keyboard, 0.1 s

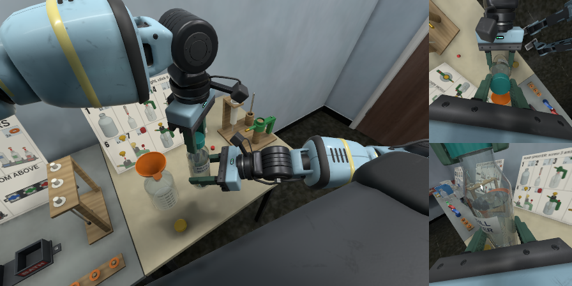R -49 426 290, -94 32 13, 13 -2 99, 55. L -41 306 287, 0 100 0, -37 0 -93, 37. Base. Head -24 47. Camera 1386, 0 74 68, 100 0 0

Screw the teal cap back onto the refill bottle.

R> x10 L> d1 r1 q10 x37
